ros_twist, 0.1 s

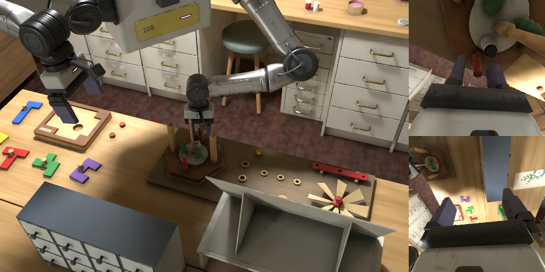R 389 -343 525, 18 12 -98, 66 -75 3, 94. L 207 21 88, 12 -6 -99, -50 -87 0, 44. Base. Camera 1169 -419 1149, -63 30 -72, 47 88 -5

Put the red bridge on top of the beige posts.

right_twist: {linear: {x: 0.000, y: 0.000, z: 0.000}, angular: {x: 0.00, y: 0.00, z: 0.00}}
right_gripper: {position: 0.094}
left_twist: {linear: {x: 0.013, y: 0.024, z: 0.155}, angular: {x: 0.00, y: 0.01, z: 0.20}}
left_gripper: {position: 0.044}
cmd_vel: {linear: {x: 0.000, y: 0.000}, angular: {z: 0.00}}
